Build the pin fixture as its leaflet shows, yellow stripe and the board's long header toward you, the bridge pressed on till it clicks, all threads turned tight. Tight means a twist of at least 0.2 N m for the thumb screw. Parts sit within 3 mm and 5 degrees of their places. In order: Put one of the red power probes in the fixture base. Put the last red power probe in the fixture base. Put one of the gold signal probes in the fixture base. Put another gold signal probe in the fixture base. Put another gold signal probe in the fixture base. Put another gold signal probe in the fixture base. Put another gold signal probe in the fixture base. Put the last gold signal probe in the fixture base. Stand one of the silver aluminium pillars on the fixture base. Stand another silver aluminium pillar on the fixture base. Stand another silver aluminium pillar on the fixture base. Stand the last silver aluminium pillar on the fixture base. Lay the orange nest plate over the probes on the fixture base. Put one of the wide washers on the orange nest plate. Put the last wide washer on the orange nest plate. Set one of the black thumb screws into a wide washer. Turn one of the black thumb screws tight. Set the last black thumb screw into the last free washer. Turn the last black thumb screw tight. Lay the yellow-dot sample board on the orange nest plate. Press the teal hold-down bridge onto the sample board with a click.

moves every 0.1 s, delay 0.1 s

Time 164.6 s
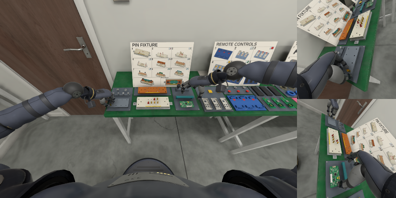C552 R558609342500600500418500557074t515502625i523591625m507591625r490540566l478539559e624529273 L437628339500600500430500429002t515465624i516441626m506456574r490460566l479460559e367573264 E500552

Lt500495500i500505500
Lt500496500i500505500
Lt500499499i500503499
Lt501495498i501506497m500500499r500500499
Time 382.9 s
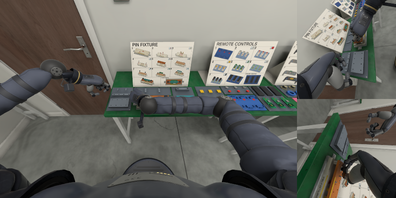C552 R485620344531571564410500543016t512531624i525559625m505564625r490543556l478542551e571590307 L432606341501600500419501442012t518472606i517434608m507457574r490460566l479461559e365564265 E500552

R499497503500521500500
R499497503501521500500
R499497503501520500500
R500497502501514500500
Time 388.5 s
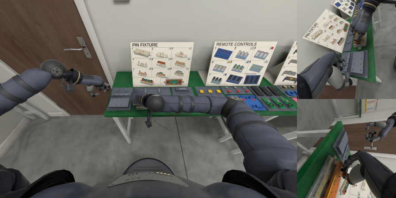C552 R485620343517571568403500525015t513531623i523558624m507563624r490542556l478542551e579589306 L432606342501600500419501442012t518472606i517434608m507457574r490460566l479461559e365564266 E500552

R500499507500520499500e473506505
R501500508501519499500t505528487i499492497m498481491e473504505
R502500509501519499500t502527488i499492498m499477490
R503499508501520500500
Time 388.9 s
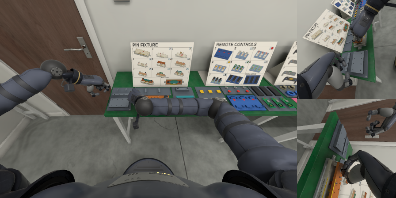C552 R484619343535571561413500550007t518536622i522553622m505563624r490543556l478542551e567592307 L432606342501600501419501442012t518472606i517434608m507457574r490460566l479461559e366565266 E500552

R504500509501520500500
R504500509501520499500t500527487m497476489
R506500508501515499500
Rt501528486i498492496m497480492
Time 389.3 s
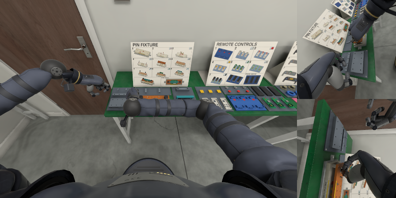C552 R483619343550571549430500571004t518538622i522550622m508562625r490543556l478542551e556594307 L433606342501600501419501442012t518472606i517434608m507457574r490460566l479461559e366564266 E500552

hold
R509500507
hold
hold
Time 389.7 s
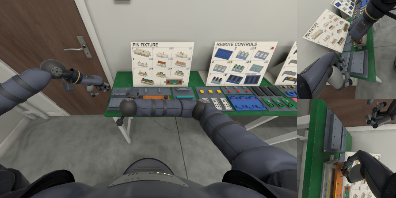C552 R483619343551571548431500573003t518538622i522550622m509563625r490543556l478542551e556594307 L433606342501600501419501442012t518472606i517434608m507457574r490460566l479461559e366564266 E500552

Rt501526487i499493496
Rt500516493i500500499m497487495r500499502l500500501
Rt498497500i501513502m497499499r500499504l500499503
Rt497485502i501518503m498507500r500498508l501498505
Rt496482502i501521503m499509500r500499505l500499504
Rt495483502i500515501m499508500
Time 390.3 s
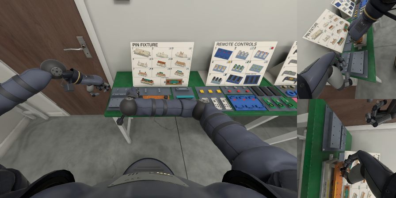C552 R485619344552571548433500574027t516527624i524567625m507569625r490541563l478540556e556594307 L432606341501600500419501442012t518472606i517434608m507457574r490460566l479461559e365564265 E500552

R501501501500500500500t498492501i500508501m499504501r500500502l500500502
R498500499t500499500i500501500m499500500 L499500499
R498500498500497500500t500502500i500497500r500500502
R500500498500485500500t500503500r500500502l500500501
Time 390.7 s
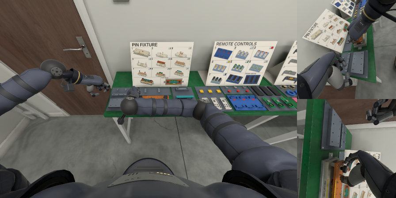C552 R485619344551571549432500573037t515521624i524573625m506572625r490541565l478540558e557594307 L432606341501600500419501442012t518472606i517434608m507457574r490460566l479461559e365564265 E500552

R504500498500473500500i500498500m500499500e540490501
R506500498500468500500t500501500l501500501
R506500498500467500500
R505500498500467500500 L500500500
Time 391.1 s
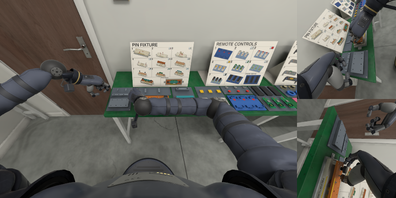C552 R485619344527570566407500538034t515522624i524572625m506571625r490541566l479540559e574589306 L432606341501600500419501442012t518472606i517434608m507457574r490460566l479461559e365564265 E500552

R504499499499470500500l500499501
R502499500499481501500
Rt500504500i500495500m500496500
hold
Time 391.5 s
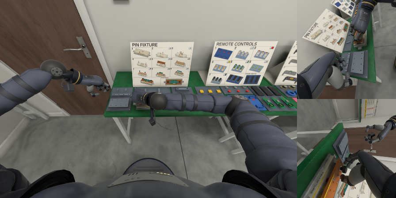C552 R485619344507571570400500510033t515523624i524570625m506570625r490541566l479539560e586584304 L432606341500600500419501442012t518472606i517434608m507457574r490460566l479461559e365564265 E500552

R500500500t500504500i500495500m500496500
Rt500504500i500495500m500496500
Rt500504500i500495500m500496500
Rt500504500i500495500m500496500
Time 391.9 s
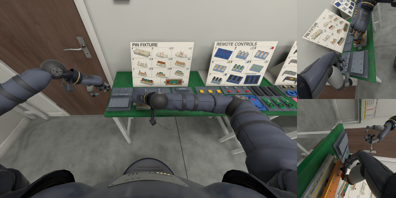C552 R485619344507571570400500510022t515528624i524565626m506565625r490541566l478539560e586584304 L432606341500600500419501442012t518472606i517434608m507457574r490460566l479461559e365564265 E500552

Rt500500499i500499500m500499500
Rt501514496i499492498m500494498r500500498l500500499
Rt503527490i498486495m499488495r500500497l501500497
Rt504535485i497482493m499484492
Rr500500497l501501497
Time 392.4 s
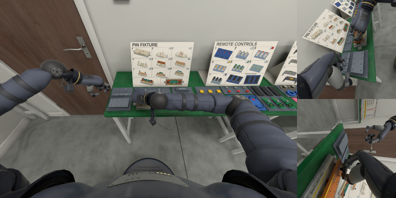C552 R485619344507571570400500510018t515531624i524563626m506564625r490541564l479539558e586584304 L432606341501600500419501442012t518472606i517434608m507457574r490460566l479461559e365564265 E500552

Rt504534485i496481493m500483492r500500497l501501497
hold
Rr500500497l500500498
hold
R500499500501502500500t505534485r500501497l500500498
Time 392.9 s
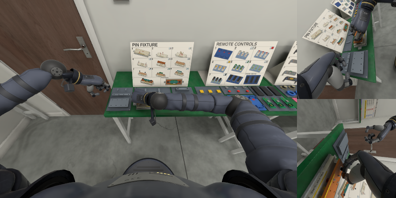C552 R485619344507571570401500510018t515531624i523563626m507564625r490540559l479540554e586584304 L432606341501600500419501442012t518472606i517434608m507457574r490460566l479461559e365564265 E500552

R499500500501509500500
R498500500500516500500e480509504
R498500501500519500500r500501498l500501499
R498500501500520500500
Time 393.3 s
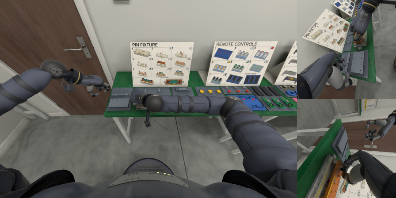C552 R485620344520571568404500529017t513530624i523562625m507563625r490541557l479540552e579588306 L432606341501600500419501442012t518472606i517434608m507457574r490460566l479461559e365564265 E500552

R498499502500520500500
R499499502500520499500t509535484i498484494r499501499l500501499
R500499502501521499500
R500499503501521499500
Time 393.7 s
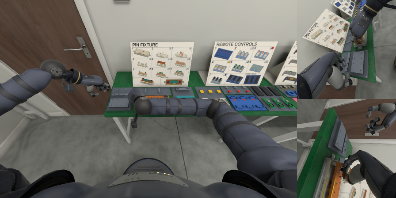C552 R485620344539571559416500555016t512531624i524560625m508564624r490543556l478541551e566592307 L432606341501600500419501442012t518472606i517434608m507457574r490460566l479461559e365564265 E500552

R500500504500521500500
R501500504500519500500
R503500504501512500500
Rt509533485i497489495m497482492
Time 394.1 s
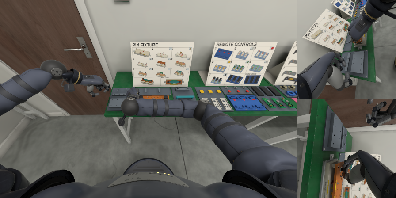C552 R484619344551571548432500573012t516534623i524557624m508564625r489543556l478542551e556595306 L432606342501600500419501442012t518472606i517434608m507457574r490460566l479461559e366564265 E500552

R505500504500501499500
hold
Rt501526488m500480491
R506501505t500523490i499491497
R506501505501501500500t499515494i499495498m501487495
Rt500505499i500499500m500496499
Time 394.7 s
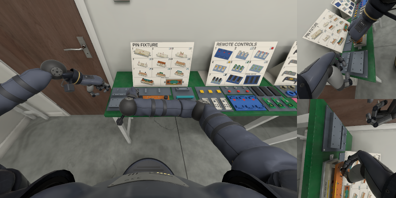C552 R484619344552571548432500574008t520537623i523555623m505564625r489543556l478542551e555594307 L432606342501600500419501442012t518472606i517434608m507457574r490460566l479461559e366565266 E500552

Rt500499500i499501500m499501500
Rt500498500i500502500m499502500
Rt499497500i500503500m499503500
Rt499495500i500505500m499504500
Rt496487501i500513501m500510500r500497503l500499501
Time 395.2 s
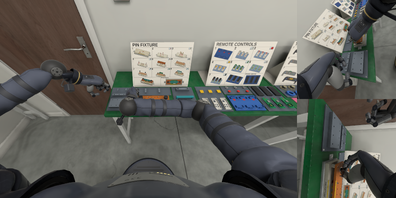C552 R484619344552571548433500574014t520534623i524558623m504567625r489543556l478542551e555595307 L432606342501600500419501442012t518472606i517434608m507457574r490460566l479461559e365564265 E500552

Rt495485501i500516502m501507500r500498506l501498505
Rt496490501i500515501m502502500r500499505
Rt498497501i500505501r500500503
R499499499i500499501r500500502l500499504
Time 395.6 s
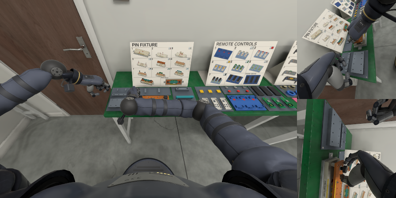C552 R485619344552571547433500574040t516520624i524576625m505574625r490541561l479540555e555594306 L432606341500600500419501442012t518472606i517434608m507457574r490460566l479461559e365564265 E500552

R499496499r500500502e500495503
R500493500t500501500r500500502l500500503
R500490500i500499500r500500502
R500488500r500500502
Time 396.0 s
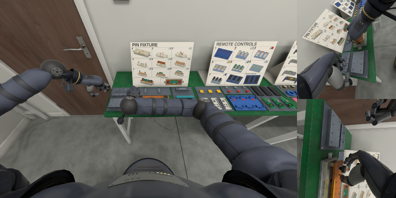C552 R485617344552571548433500574037t515521624i524573626m506573625r490540564l478539559e555592307 L432606341501600500419501442012t518472606i517434608m507457574r490460566l479461559e365564265 E500552

R500488500r500500502
R500492500
R500496500
hold
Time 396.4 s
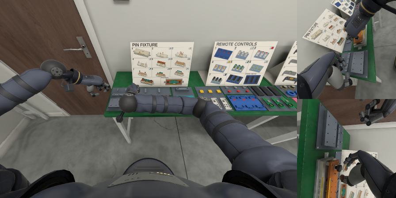C552 R485613345552571548433500574037t515521624i524573626m506573625r490540566l478539559e555591308 L432606341501600500419501442012t518472606i517434608m507457574r490460566l479461559e365564265 E500552

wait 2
Rt500499500i500502500m500499500
Rt499491502i498511502m500489494
Rt500479501i496522501m499476477
Rt500472499i495527498m500473459
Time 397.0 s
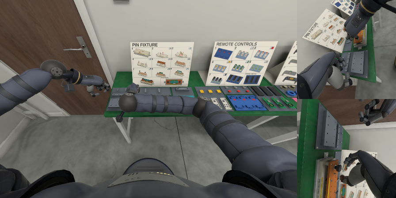C552 R485613345552571548433500574046t515512626i522585628m505559616r490540566l478539559e555591308 L432606341501600500419501442012t518472606i517434608m507457574r490460566l479461559e365564265 E500552

Rt500476497i494521496m501483461
Rt500486497i495511497m501495477
Rm500499492
Rm500501495
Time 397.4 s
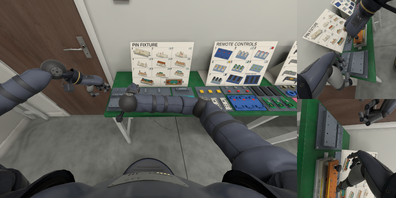C552 R485613344552571548433500574070t515489623i516605624m506543578r490540566l478539559e555591308 L432606341501600500419501442012t518472606i517434608m507457574r490460566l479461559e365564265 E500552

hold
Rt500504501i500499500
R504499500499502502500t500515502i500491502
R509499500498504505500t500516499i500485501
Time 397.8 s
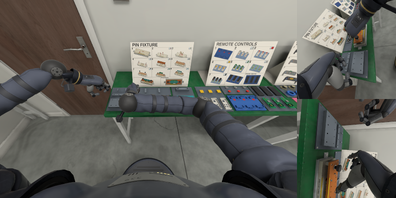C552 R485613344552571547433500575065t515493624i515602624m506544574r490540566l478539559e555591308 L432606341501600500419501442012t518472606i517434608m507457574r490460566l479461559e365564265 E500552

R517500499498506507500t500513496i500485496
R525500498497508507500t500509490i500488491
R535500498497509508500t501511484i501488483
R543500498497509509500t501511487i501489487e540506490
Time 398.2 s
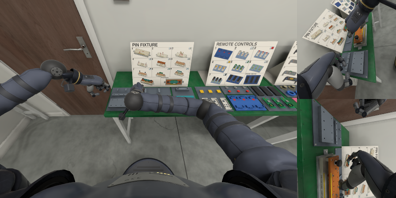C552 R495613344548579538442496581037t516511615i515582615m506544574r490540566l478539559e564595305 L432606341501600500419501442012t518472606i517434608m507457574r490460566l479461559e365564265 E500552

R549500497496509509500t501512491i501490492e547505486
R553500496496509510500t501510497i501490498e549505481
R554501496496510510500t501512499i501489500e550504477
R554500496496510510500t500502499i500498499l501500500e549501473
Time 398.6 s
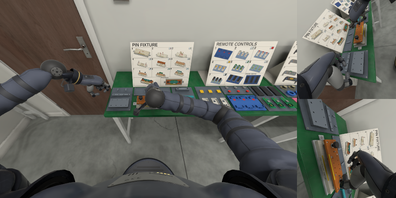C552 R514614342541586529453493588019t517523606i517570608m506544574r490540566l478539559e585597297 L432606341501600500419501442012t518472606i517434608m507457574r490460566l479461559e365564265 E500552

R554500496496510510500t499495500i500501500e548497470
R554501496496511510500t500498500i500497500e548494467
R554501497496511510500t500502500
R554500497496510511500t501504500
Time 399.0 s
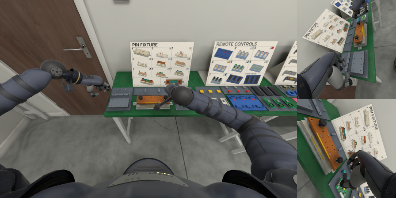C552 R540614339529594517471492595015t517525606i517566608m506544574r490540566l479539559e606594283 L432606341501600500419501442012t518472606i517434608m507457574r490460566l479461559e365564265 E500552

R550501496496510510500t501504500
R544502497496510510500t501504500i500499500
R532509498496510510500
R521519499496509509500t500504498i501494497m500500499r500500499
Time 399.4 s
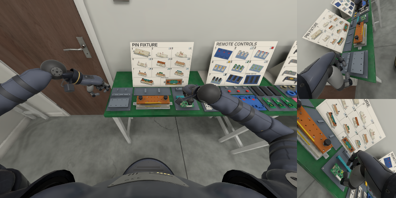C552 R557615338518598509484494599010t518529606i518564608m506544574r490540566l479539559e621588267 L432606341501600500419501442012t518472606i517434608m507457574r490460566l479461559e365564265 E500552

R511524500496509508500t500499500i500499500m501500500r501500500
R505524501497508508500t500501499i501498499m500500501
R502519501498508508500t500500501i500502501r500500501
R502513500498507507500
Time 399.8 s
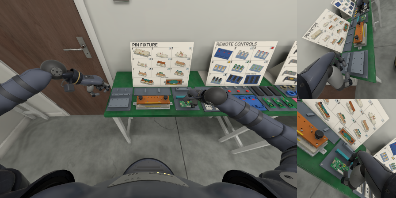C552 R561625338505600502497498600008t518530605i518562607m506543574r491540566l479539559e622590262 L432606341501600500419501442012t518472606i517434608m507457574r490460566l479461559e365564265 E500552

R501507500498504504500
R500503500
R499501500
R500501500500500500500
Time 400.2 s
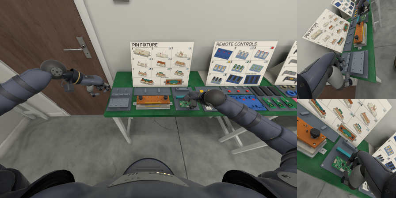C552 R561628338500600500502500600008t518531606i518563608m506543574r490540566l479539559e622590261 L432606341500600500419501442012t518472606i517434608m507457574r490460566l479461559e365564265 E500552

hold
hold
hold
R500503500
R500507500
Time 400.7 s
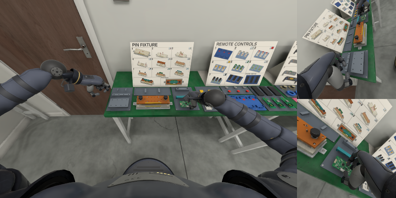C552 R561628338500600500503500600008t518531606i518563608m506543574r490540566l479539559e622591261 L432606341500600500419501442012t518472606i517434608m507457574r490460566l479461559e365564265 E500552

R499511500
R500512500
R500510500
R500507500
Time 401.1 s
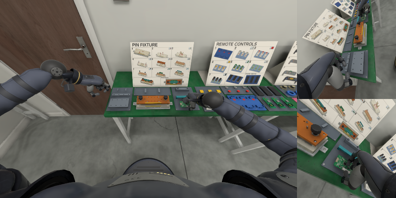C552 R561633338500600500503500600008t518531606i518563608m506543574r490540566l479539559e622592260 L432606341500600500419501442012t518472606i517434608m507457574r490460566l479461559e365564265 E500552

R499504500
hold
hold
Rt500504500i500496500
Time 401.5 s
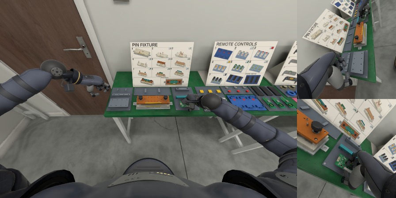C552 R561634338500600500502500600008t518531606i518563608m506543574r490540566l479539559e621593260 L432606341500600500419501442012t518472606i517434608m507457574r490460566l479461559e365564265 E500552

Rt500505500i500495500
hold
Ri501495500
Rt500501500i501495500
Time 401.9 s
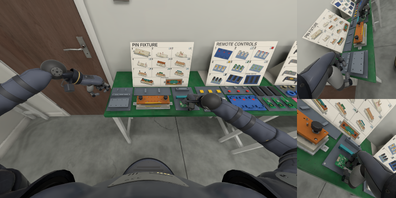C552 R561634338500600500503500600000t518536606i518558608m506543574r490540566l479539559e621593260 L432606341500600500419501442012t518472606i517434608m507457574r490460566l479461559e365564265 E500552

Rt500501500i501495500
Rt500502500i500495500
Rt500503500i499500500
Rt500501499i500498499m500500499r500500499
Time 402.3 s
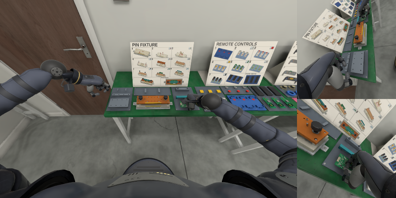C552 R561634338500600500503500600000t517536607i519554609m506543574r490540566l479539559e621593260 L432606341500600500419501442012t518472606i517434608m507457574r490460566l479461559e365564265 E500552

Rt501503497i501496497m500500497r500500497l500500498
Rt501505496i502494496
Ri501494496m500500497r500500497l501500497
Rt501507497i501493497m500500497r500500497
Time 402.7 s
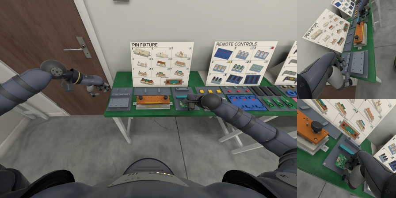C552 R561634338500600500503500600000t518536606i520554608m506543571r490540563l479539557e621593260 L432606341500600500419501442012t518472606i517434608m507457574r490460566l479461559e365564265 E500552

Rt500507497m500500497r500500497l501501498
Rm500500497r500500497l500500498
Rm500500497r500500497l500500498
R500496500
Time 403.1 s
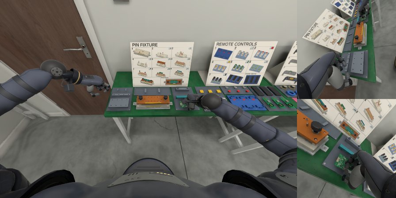C552 R561634338500600500503500600000t518536607i520553608m506544567r490540560l479540554e621593260 L432606341500600500419501442012t518472606i517434608m507457574r490460566l479461559e365564265 E500552

R500492500m500500497r500501497l500501498
R500485500e503492504
R500478499
R500471500t501507496i501494495m500501498r500501499l500501499
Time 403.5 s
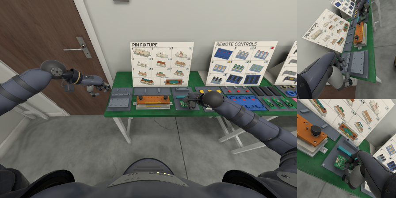C552 R561628338500600500502500600000t517536607i520553609m506544565r490541557l479541552e622590261 L432606341500600500419501442012t518472606i517434608m507457574r490460566l479461559e365564265 E500552

R499467500
R494469500
R487474501r499501499l500501499
R476484502
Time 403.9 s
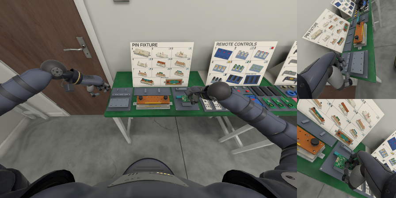C552 R557614338500600500503500600000t518536606i520554608m506545563r490542556l478542551e621588267 L432606341500600500419501442012t518472606i517434608m507457574r490460566l479461559e365565265 E500552

R467493502
R458498503
R452499503
R449499503
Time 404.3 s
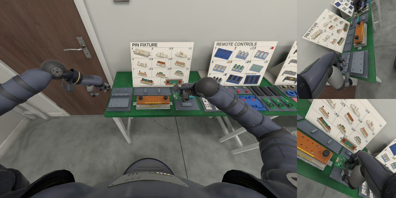C552 R541613339500600500503500600000t518536606i520554608m506545563r490542556l478542551e608595280 L432607341500600500419501442012t518472606i517434608m507457574r490460566l479461559e365564265 E500552

R448500502e456510534
R449500502e456507531
R451500503e457505526
R457500502
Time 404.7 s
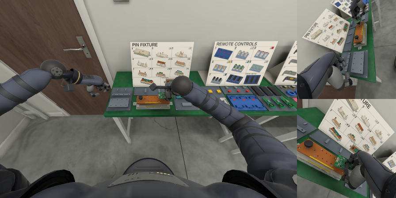C552 R519613340500600500503500600000t518536606i520554608m506545563r490542556l478542551e589599294 L432606341500600500419501442012t518472606i517434608m507457574r490460566l479461559e365564265 E500552

R464500501
R473503501
R480508501
R489514501
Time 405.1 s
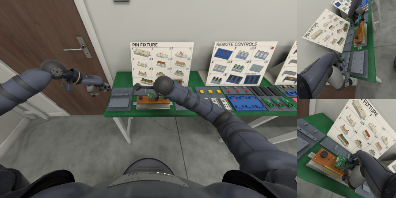C552 R507615341501600500503500600000t518536606i520554608m506545563r490542556l478542551e577600298 L432606341500600500419501442012t518472606i517434608m507457574r490460566l479461559e365564265 E500552

R496517500
R500515500
R501510500
R500505500
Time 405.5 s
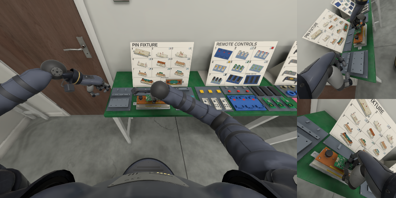C552 R505621341500600500503500600000t518536606i520554608m506545563r490542556l478542551e577603296 L432606341500600500419501442012t518472606i517434608m507457574r490460566l479461559e365564265 E500552

R500503500
hold
hold
hold
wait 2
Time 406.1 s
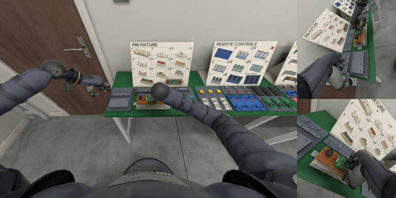C552 R505622341500600500502500600000t518536606i520554608m506545563r490542556l478542551e577603296 L432606341500600500419501442012t518472606i517434608m507457574r490460566l479461559e365564265 E500552

R500501499500503501500
R501502499500506502500
R501503500500505501500t501506497i500493495r500501500
R500503500
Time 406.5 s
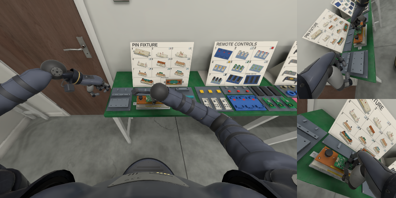C552 R506623341499600500508500600000t518536606i519554608m506545563r490542556l478542551e577604295 L432606341500600500419501442012t518472606i517434608m507457574r490460566l479461559e365564265 E500552

R500503500
R500503500
R501503500
R500503500
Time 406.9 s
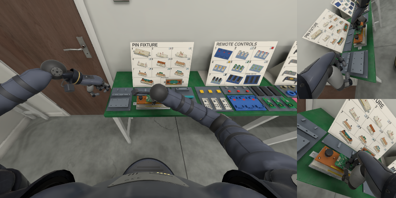C552 R506624341499600500509500600000t518535607i519553607m506545563r490543556l478542551e577605295 L432606341501600500419501442012t518472606i517434608m507457574r490460566l479461559e365564265 E500552

R500503500
hold
hold
Ri501494498
hold
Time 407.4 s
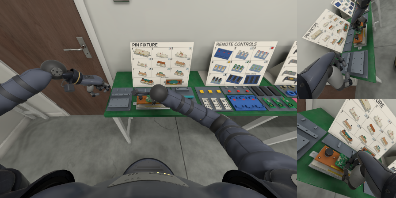C552 R506624341499600500509500600000t518535607i519553607m506545563r490543556l478542551e577605295 L432606341500600500419501442012t518472606i517434608m507457574r490460566l479461559e365564265 E500552

hold
R500500500
R500498500
R500497500
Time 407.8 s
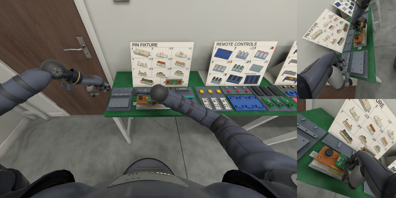C552 R506624341499600500509500600000t518535607i519553608m506545563r490543556l478542551e577605295 L432606341501600500419501442012t518472606i517434608m507457574r490460566l479461559e365564265 E500552

R500495500
R500495500
hold
hold
